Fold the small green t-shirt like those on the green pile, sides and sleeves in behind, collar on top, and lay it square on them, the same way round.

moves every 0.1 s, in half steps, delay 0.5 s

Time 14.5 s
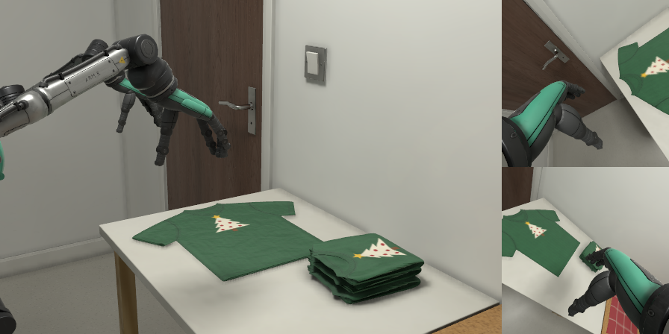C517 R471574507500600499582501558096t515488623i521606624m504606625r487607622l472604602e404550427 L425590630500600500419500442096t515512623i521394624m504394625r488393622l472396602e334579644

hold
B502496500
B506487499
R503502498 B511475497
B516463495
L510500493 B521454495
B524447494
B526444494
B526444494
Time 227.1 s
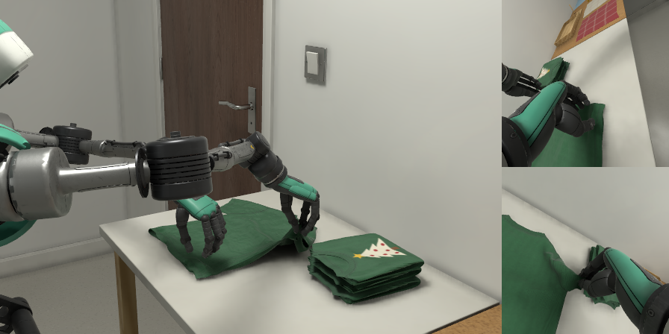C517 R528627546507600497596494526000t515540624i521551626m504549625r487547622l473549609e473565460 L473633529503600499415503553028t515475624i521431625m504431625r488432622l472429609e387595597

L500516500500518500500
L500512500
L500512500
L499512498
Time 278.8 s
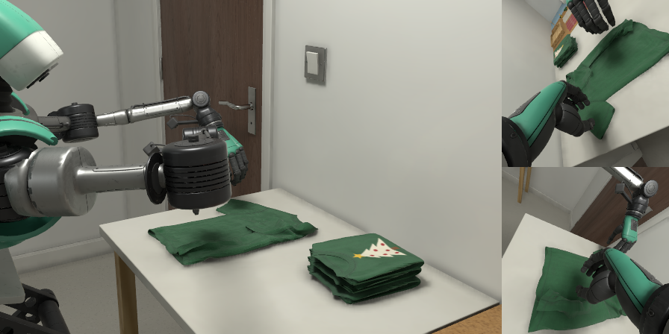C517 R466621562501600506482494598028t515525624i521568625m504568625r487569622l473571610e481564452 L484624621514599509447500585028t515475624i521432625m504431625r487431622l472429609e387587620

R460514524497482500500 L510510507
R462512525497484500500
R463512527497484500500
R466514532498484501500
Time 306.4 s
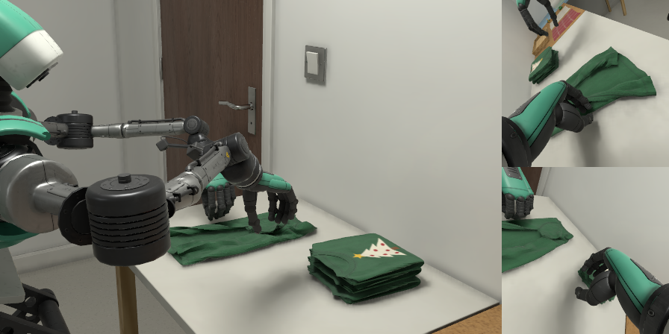C517 R508612518509599511563486576036t515521624i521572625m504572625r487573622l472575609e464566412 L475636588499600504450496586008t515465624i521441625m504442625r487441622l473440609e384592620

L502500489
L503500483
L502500479
L502500479
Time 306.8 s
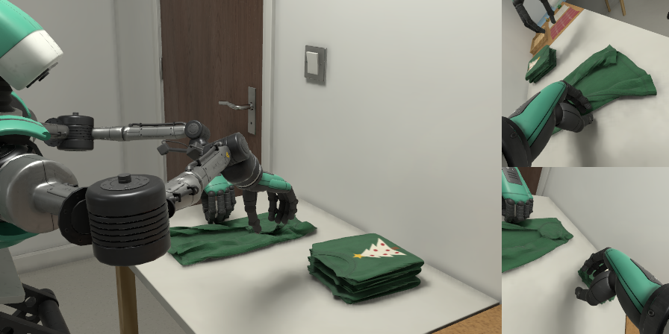C517 R508612518509599511563486576036t515521624i521572625m504572625r487573622l472575609e464566412 L475638587498600503450496586008t515465624i521441625m504442625r487441622l473440609e384593619

L500500480
L499500481
L495500484
L489500485
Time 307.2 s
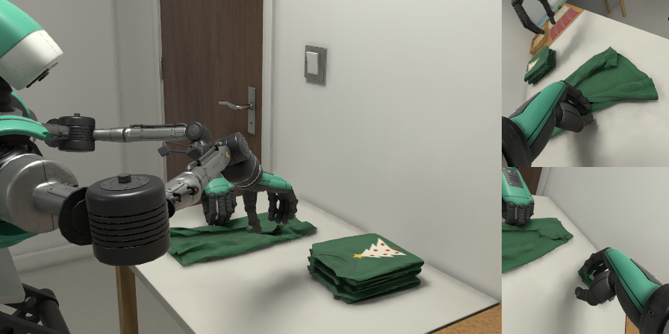C517 R508612518509599511563486576036t515521624i521572625m504572625r487573622l472575609e464566412 L475639583498600503450496586008t515465624i521441625m504442625r487441622l473440609e385594619

L485500486
L481498487
L479498485
L478498486e485494511
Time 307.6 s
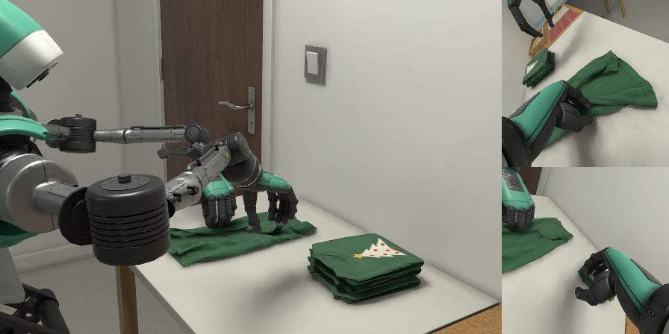C517 R508612518509599511563486576036t515521624i521572625m504572625r487573622l472575609e464566412 L475639580498600503450496586008t515465624i521441625m504442625r487441622l473440609e386594618

L478500486
L479498488
L480500490
L481500491
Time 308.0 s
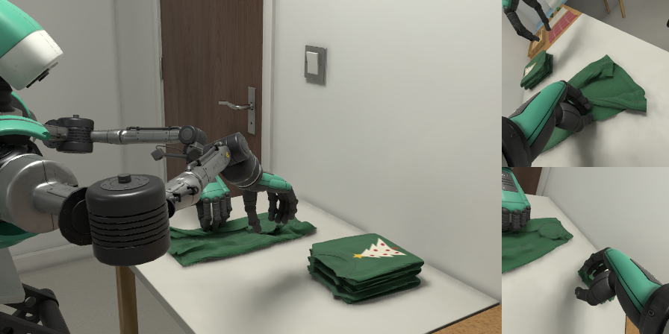C517 R508612518509599511563486576036t515521624i521572625m504572625r487573622l472575609e464566412 L471639577498600503450496586008t515465624i521441625m504442625r487441622l473440609e383595619

L481500491
L481498491
L481498491
L481498491
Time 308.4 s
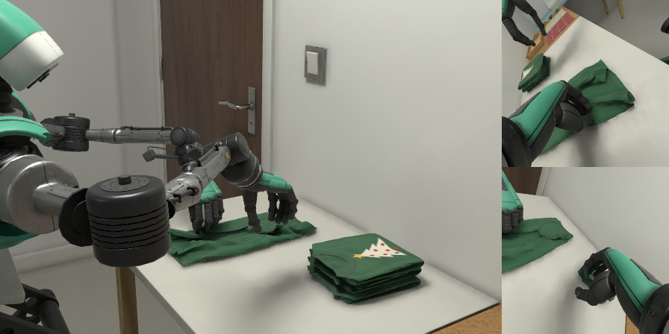C517 R508612518509599511563486576036t515521624i521572625m504572625r487573622l472575609e464566412 L467639574498600503450496586008t515465624i521441625m504442625r487441622l473440609e380594621

L483500493
hold
hold
hold
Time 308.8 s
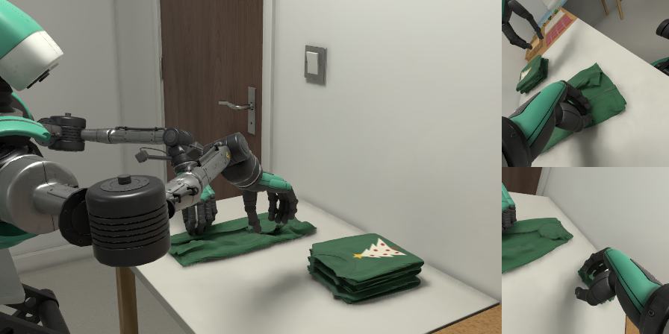C517 R508612518509599511563486576036t515521624i521572625m504572625r487573622l472575609e464566412 L463639572498600503450496586008t515465624i521441625m504442625r487441622l473440609e377594622

R502500506t500501500r500497500l500497500 L498490501t500506500i500494500m500494500r500494500l500494500
R505500511t500509498i500495499m500498499 L498482501t500511500i500489500m500489500r500492499l500489500
R507500517500500503500t500502500i500498500m500498500r500498500l500499500 L501480502500498500500r500491500
R508500519t500507499i500497500r500499500l500499500 L501482502500496500500r500493500
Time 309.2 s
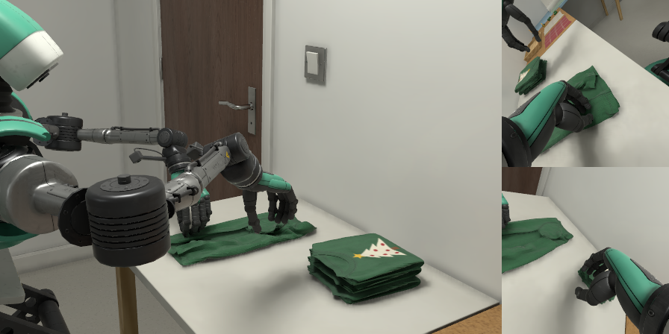C517 R508612518509599511563486576036t515521624i521572625m504572625r487573622l472575609e464566412 L461639571498600503450496586008t515465624i521441625m504442625r487441622l473440609e375594623

R507500520t501517496i500492498m500495499 L500480503500496500500
R507502520501500502500t500500501i500499500m500499500 L501480504500494500500
R508502521500500503500t500493502i500502501 L502482506500492500500
R510502525500500503500 L506484508500492500500
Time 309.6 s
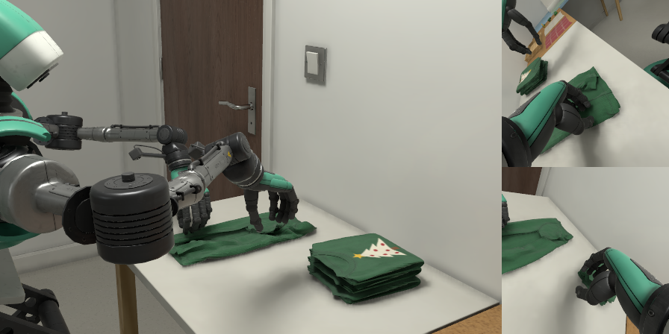C517 R509613521508599511564487576029t515526623i521569625m504571625r487570621l472573609e466566414 L461636571498600503449496586028t515474624i521431625m504432625r487433622l473429609e375593623

R512502526500502503500 L511482515498488501500
R511502529501502504500 L514482519498484501500
R512504531 L518482524498480501500
R513504532502502503500e516490533 L520482528497478500500
